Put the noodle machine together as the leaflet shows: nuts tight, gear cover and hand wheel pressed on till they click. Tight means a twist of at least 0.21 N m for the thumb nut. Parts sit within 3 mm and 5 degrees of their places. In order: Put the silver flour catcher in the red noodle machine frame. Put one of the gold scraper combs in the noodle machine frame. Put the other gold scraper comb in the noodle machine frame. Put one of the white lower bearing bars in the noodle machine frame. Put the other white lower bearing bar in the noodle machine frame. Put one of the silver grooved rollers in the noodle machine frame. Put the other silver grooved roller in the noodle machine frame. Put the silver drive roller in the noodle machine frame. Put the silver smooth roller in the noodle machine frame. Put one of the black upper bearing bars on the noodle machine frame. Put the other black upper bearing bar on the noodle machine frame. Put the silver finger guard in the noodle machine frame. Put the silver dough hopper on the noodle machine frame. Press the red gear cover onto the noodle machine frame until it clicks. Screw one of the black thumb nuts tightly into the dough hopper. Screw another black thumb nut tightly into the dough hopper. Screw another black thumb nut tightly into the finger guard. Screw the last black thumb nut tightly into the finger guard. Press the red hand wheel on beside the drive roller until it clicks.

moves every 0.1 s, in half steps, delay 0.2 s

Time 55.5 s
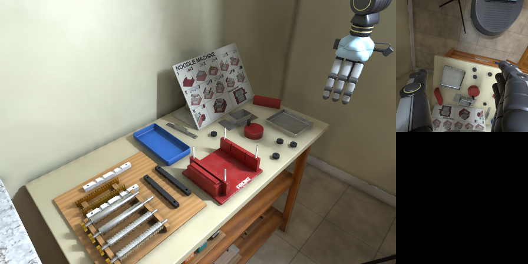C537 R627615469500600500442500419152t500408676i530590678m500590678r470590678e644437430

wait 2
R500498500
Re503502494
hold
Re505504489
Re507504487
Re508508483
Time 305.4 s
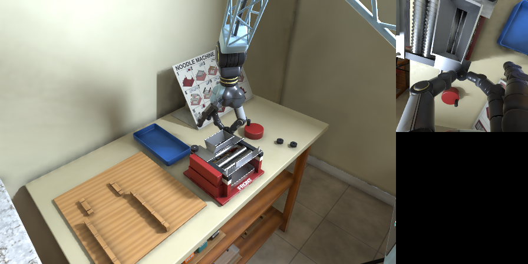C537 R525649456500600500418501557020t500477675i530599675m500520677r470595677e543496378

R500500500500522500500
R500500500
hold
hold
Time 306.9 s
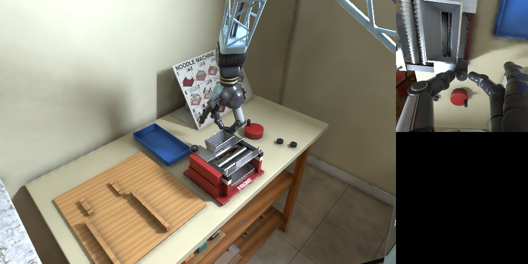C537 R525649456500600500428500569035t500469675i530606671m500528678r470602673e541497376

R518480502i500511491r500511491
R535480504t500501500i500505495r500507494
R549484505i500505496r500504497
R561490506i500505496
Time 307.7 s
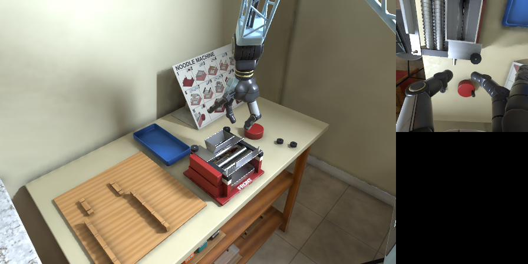C537 R541644458500600500428500569040t500467676i530623658m500531678r470624657e550489380

R574528518500468500500
R573542524500454498500
R571552529500442500500
R569556529500438500500
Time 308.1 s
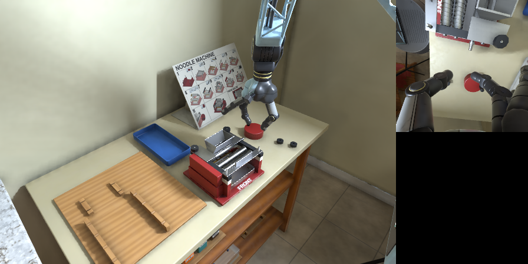C537 R554647460500600500419500559040t500467676i530624657m500531678r470624657e555488388

R568556531500438500500
R563556529500438500500e553522585
R561554528500438500500e557524580
R557548524502444502500e558522572
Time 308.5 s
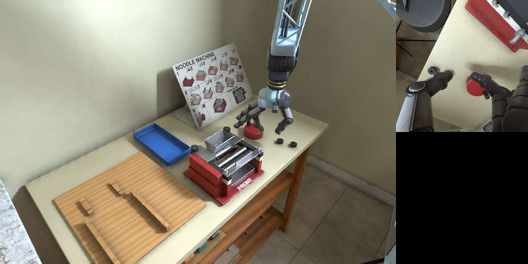C537 R571661467500600499401500513040t500467676i530625657m500531678r470624657e569492411

R542534518502460502500e546516553
R525520511500476500500e529510531
R511510505500490500500e514506515
Re505502506
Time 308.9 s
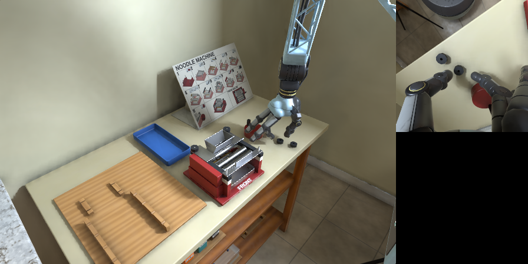C537 R581669471500600500402500479040t500467676i530625657m500531678r470624657e577495421

hold
hold
hold
hold
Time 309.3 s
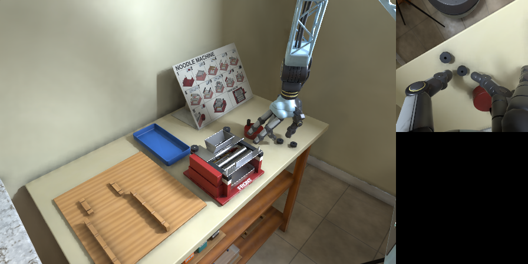C537 R582671472500600500403500475040t500467676i530625657m500531678r470624657e579496423

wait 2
R500506500500498500500
R500510498
R500512498
R500510500
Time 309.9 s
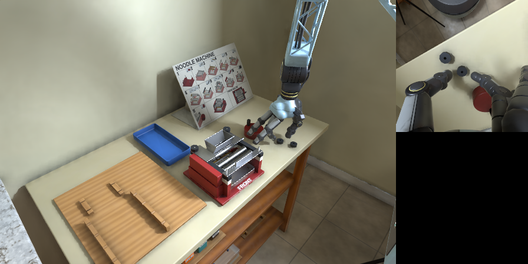C537 R582672472500600499403500474040t500467676i530625657m500531678r470624657e579497424

R500510500
R500512500
R500512500
R500512500
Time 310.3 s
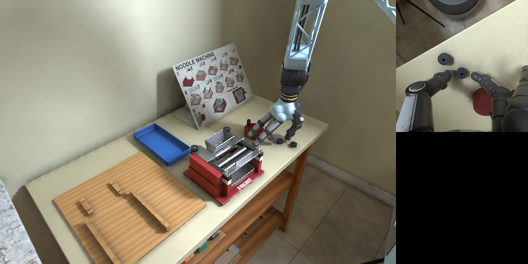C537 R582674472500600500403500474040t500467676i530625657m500531678r470624657e579498425

R500512500
R500510500
R500500500
hold
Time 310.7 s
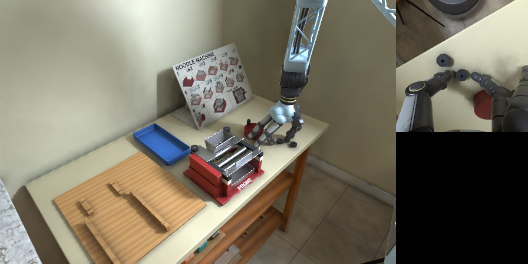C537 R582676472500600500403500474040t500467676i530625657m500531678r470624657e579500427

hold
hold
hold
hold
R498502500t500501500m500499500
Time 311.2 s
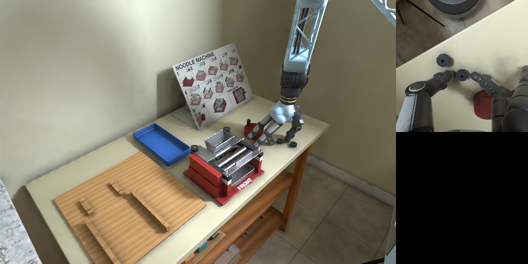C537 R582676472500600500403500474040t500467676i530625657m500531678r470624657e579500427

Rt500504500m500495500
hold
R500500500t500505500m500495500
Rt500505500m500495500
Rt500505500m500495500
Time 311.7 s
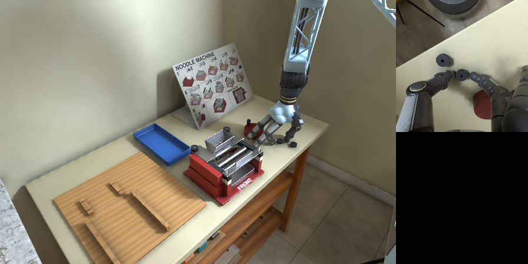C537 R582676472500600500403500474033t500470676i530625657m500526678r470624657e579500427

Rt500505500m500495500
Rt500505500m500495500
Rt500501500m500498500
Rt500503499i500497503m500493498r500497503
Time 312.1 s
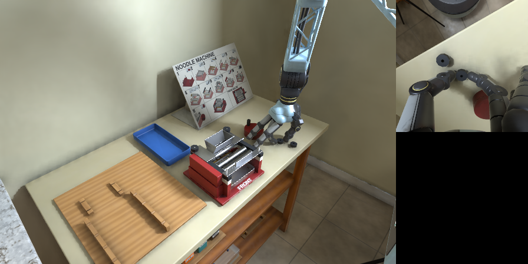C537 R582676472500600500403500474025t500474676i530625657m500522678r470624657e579500427

R500498500t500507497i500493506m500488495r500493506
R500492500t500508497i500493506m500487495r500493506
R500478500t500509497i500492506m500487495r500492506
R500464500i500492506r500492506
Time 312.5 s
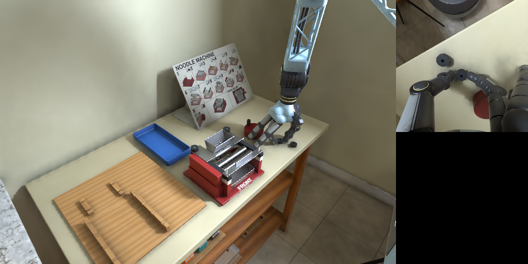C537 R582675472500600500403500474022t500475675i530619661m500520678r470619662e579499426

R500450500i500492506r500492506
R500440500i500492505r500492505
R500434498i500492505r500492505
R500430498i500492505r500492505e497458452
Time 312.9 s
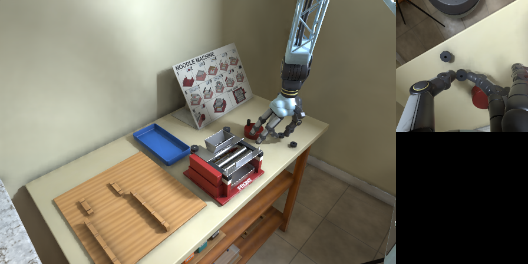C537 R582665472500600500403500474022t500475675i530610668m500520678r470610668e580492420

R500430500i500492505r500492505e499460452
R500432500i500492504r500492504e503460453
R498434496500502500500e503464453
R491438489500504500500
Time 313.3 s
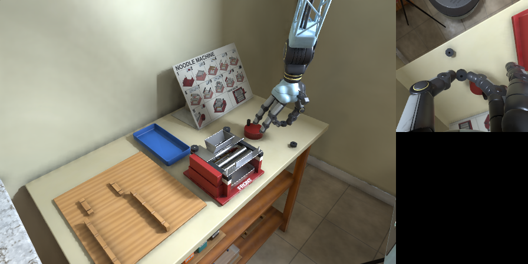C537 R582650472500600500403500474022t500475675i530600674m500520678r470600674e581483410

R477452472498508498500i500497501r500497501
R461466458498512498500
R445480439500516500500
R434488425500520500500
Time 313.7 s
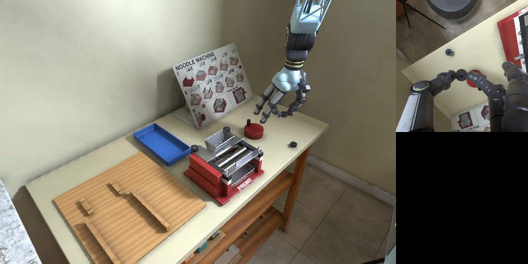C537 R577640466500600499402500480022t500475675i530596676m500520678r470595676e580476399

R428494413500522498500e458488428
R424496412498522498500e456492424
R422498412498522500500e460494426
R424498412498522500500
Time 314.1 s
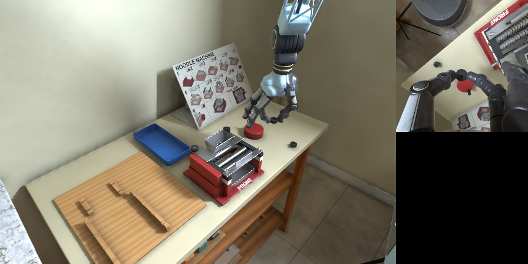C537 R562638449500600500400500495022t500475675i530595676m500520678r470595676e572473384

R424496412500522500500
R424498410500522500500
R424498412498522500500
R424496414498522500500e472504423
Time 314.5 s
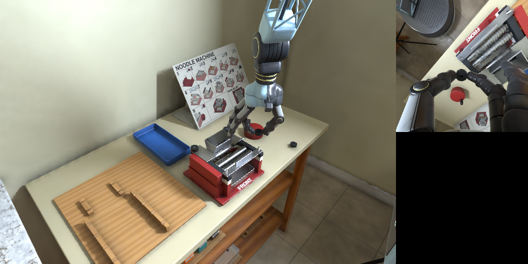C537 R546637430500600500401500512022t500475675i530595676m500520678r470595676e565472368

R424498414500522500500e471506419
R426500413500522500500e474508424
R436508424498520500500e475512440
R447516439498516500500e475516454
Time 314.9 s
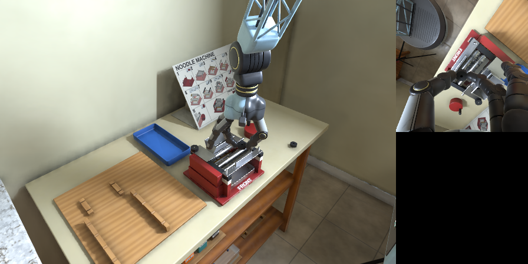C537 R529637412500600500404500529022t500475675i530595676m500520678r470595676e559473352

R463522458500510500500
R479524474500506502500
R491518491
R498510500
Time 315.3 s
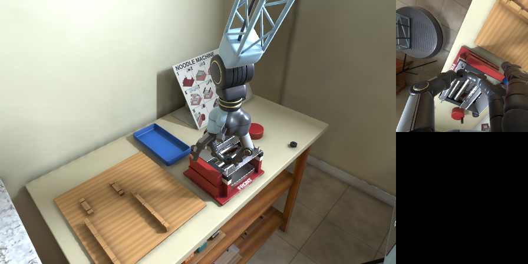C537 R521641402501600500407501537022t500475675i530595676m500520678r470595676e554477345

hold
hold
hold
hold
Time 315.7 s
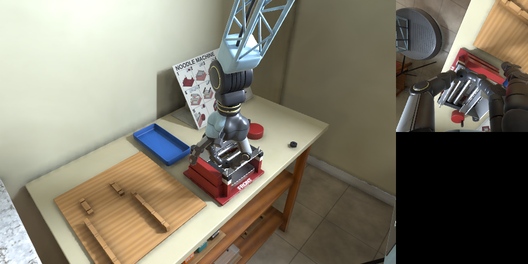C537 R521642402500600500407500537022t500475675i530595676m500520678r470595676e554477346

hold
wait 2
R500502500
R500508500
R500512500498500500500
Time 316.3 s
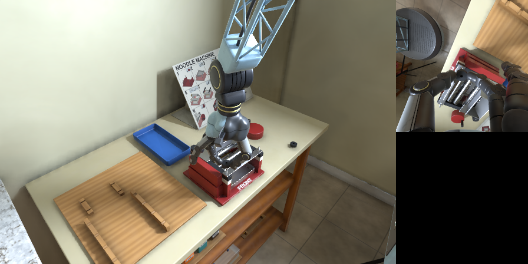C537 R521642402500600500407500537022t500475675i530595676m500520678r470595676e554477346

R500512500
R500508500
R500506500
R500508500
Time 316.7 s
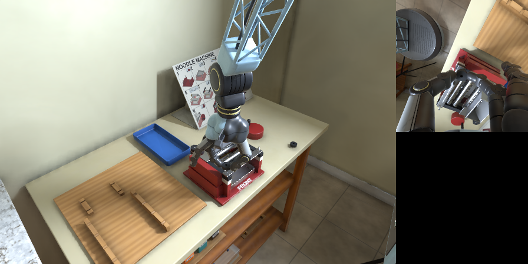C537 R521645402500600499407500537022t500475675i530595676m500520678r470595676e552478347

R502510500
R500500500
hold
hold
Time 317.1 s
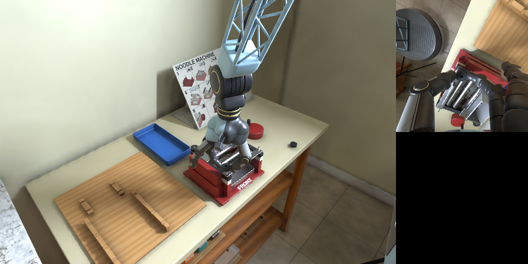C537 R521646402500600499407500537022t500476675i530595676m500521677r470595676e552479348

hold
hold
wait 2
R502498502
R502496502
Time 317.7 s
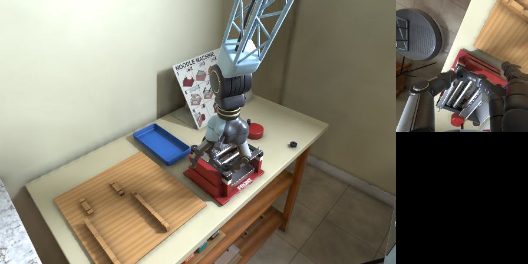C537 R520646402500600499407500537022t500475675i530595676m500521677r470595676e552479348

R500492500
R500488500
R500490500
hold
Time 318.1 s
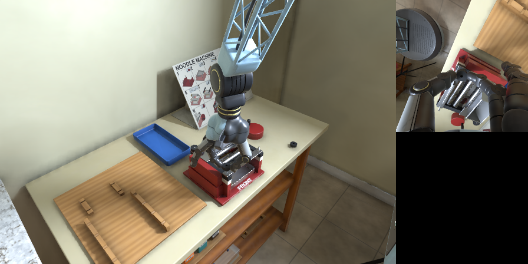C537 R521644402500600499407500537022t500475675i530595676m500521677r470595676e553478347

hold
hold
hold
hold
hold
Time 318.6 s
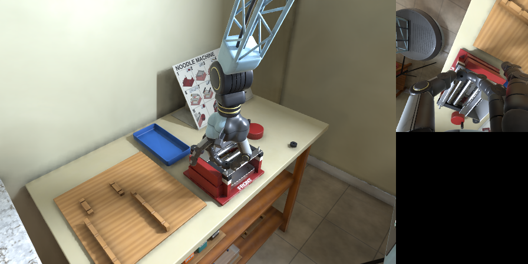C537 R521643402500600499407500537022t500475675i530595676m500521677r470595676e553477347

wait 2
R502502500500500498500
R502506500
R502508500
R502508502
R502508502500502500500
